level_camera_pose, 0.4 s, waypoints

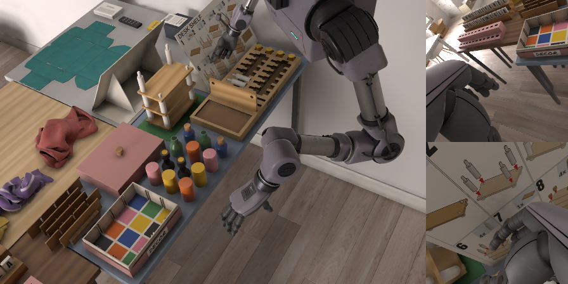R -113 1235 1562, -50 54 -68, -16 71 68, 21, tips 15 21 124, 23 71 126, 5 43 74, -11 40 66, -27 38 60. L -6 1055 671, 8 100 -5, 97 -7 23, 96, tips 15 12 123, 26 -105 124, 5 -106 125, -16 -106 122, -40 -102 103. Base. Camera 1377, -7 75 66, 100 9 0
R472809641450554432484571568021t500500500i500500500m500500500r500500500l500500500 L498764418508600495597493523096t500500500i500500500m500500500r500500500l500500500 B500500500

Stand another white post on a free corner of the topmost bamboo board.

R482814643478572434520569569021r500500499 L498764418508600496597493523096
